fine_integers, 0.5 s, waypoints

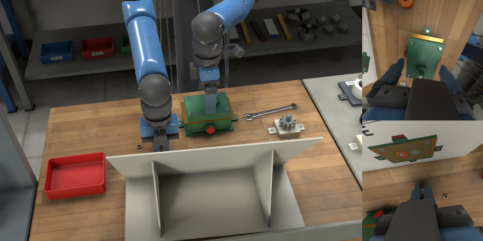R 637 -117 22, 0 0 -100, 10 -99 0, 12. L 504 14 101, 0 0 -100, -99 -11 0, 94. Base. Camera 1353 -45 839, -72 -1 -70, 2 100 -4
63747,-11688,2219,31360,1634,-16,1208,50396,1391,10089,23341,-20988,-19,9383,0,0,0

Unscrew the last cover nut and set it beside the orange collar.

63797,-11694,1424,31363,1697,-30,8,50382,1410,10106,23338,-20987,-9,9383,-11,12,1
